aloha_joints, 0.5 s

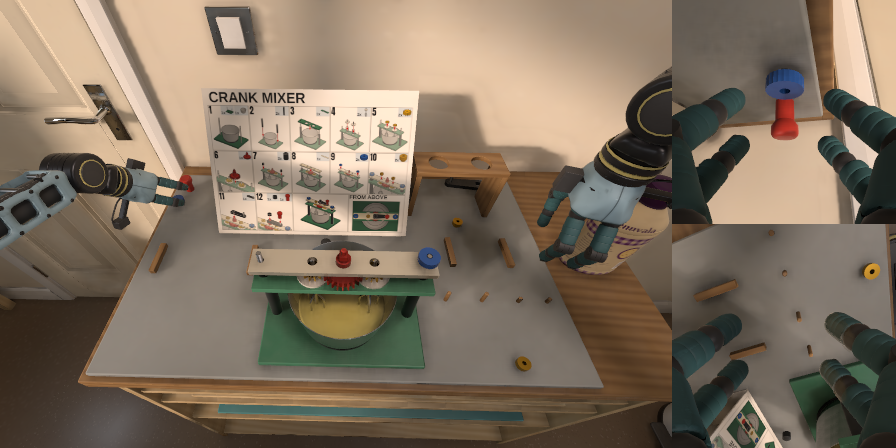R joints 95 77 -86 114 94 -97 -122, 418 -333 1050, 0 0 -100, -94 34 0, 53, tips 18 -35 131, 19 34 131, -19 34 131, -19 -34 131. L joints 65 57 -77 67 87 -39 -100, 660 390 911, 60 -17 -78, 28 96 0, 50, tips 18 33 131, 19 -33 131, -19 -33 131, -19 33 131. Torso joints 734. Base. Head 0 50. Camera 131 0 1429, 64 0 -77, 0 -100 0
[1.135, 0.998, -1.343, 1.177, 1.519, -0.679, -1.744, 0.45, 0.018, 0.033, 0.131, 0.019, -0.033, 0.131, -0.019, -0.033, 0.131, -0.019, 0.033, 0.131, 1.650, 1.339, -1.501, 1.998, 1.645, -1.698, -2.135, 0.47, 0.018, -0.035, 0.131, 0.019, 0.034, 0.131, -0.019, 0.034, 0.131, -0.019, -0.034, 0.131, 0.734, 0.000, 0.000, 0.000, 0.002, 0.873]

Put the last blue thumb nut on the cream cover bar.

[1.116, 0.900, -1.331, 1.040, 1.546, -0.652, -1.815, 0.45, 0.018, 0.033, 0.131, 0.019, -0.033, 0.131, -0.019, -0.034, 0.131, -0.019, 0.033, 0.131, 1.650, 1.338, -1.501, 1.997, 1.645, -1.698, -2.135, 0.48, 0.018, -0.035, 0.131, 0.019, 0.035, 0.131, -0.019, 0.035, 0.131, -0.019, -0.035, 0.131, 0.734, 0.000, 0.000, 0.000, 0.003, 0.873]
